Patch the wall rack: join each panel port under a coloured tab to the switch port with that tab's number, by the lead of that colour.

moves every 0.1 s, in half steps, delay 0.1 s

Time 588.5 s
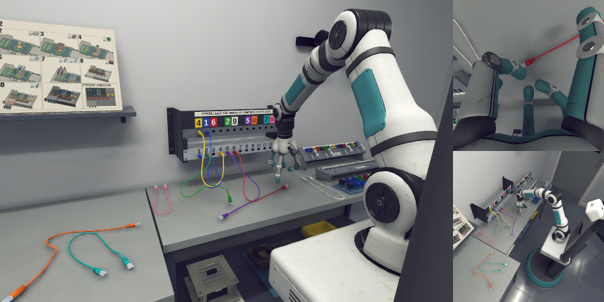C516 R565589486513599511432500574022t500481633i596469641m511515633r489516633l443481654e574476392

Ri480506508l520507497
Ri480506507l520506495
Ri480506506l519506494
Ri480507504l519506492
Ri480507503l518506491
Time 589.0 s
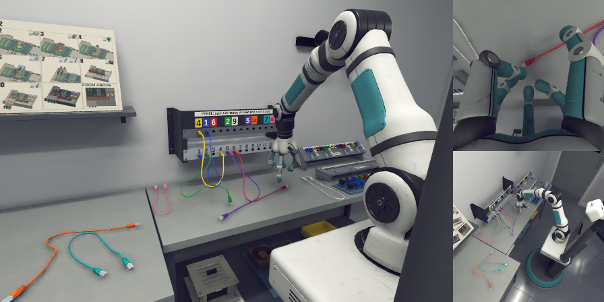C516 R565589486513599511432500574021t500481633i574476650m511515633r489516633l476492650e574476392

Ri479507501l517506490
Ri480506500l516505489
Ri480506498l516505488
Ri480506497l515505487
Ri480506495l514504486
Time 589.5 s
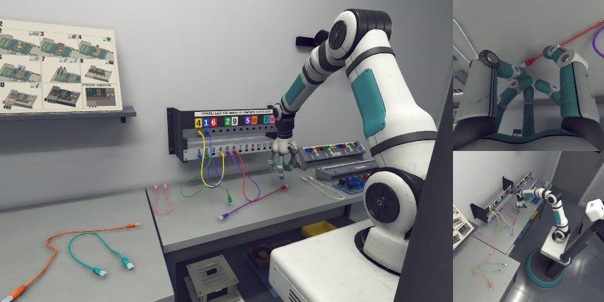C516 R565589486513599511432500574021t500481633i544486652m511515633r489516633l502500635e574476392

Ri481506494l512504485
R498500501i482506493l510504485
R488504515502500499500i482506491l507503488
R479510529i483506490l504502490
R474514537503500498500i484505489l502501492
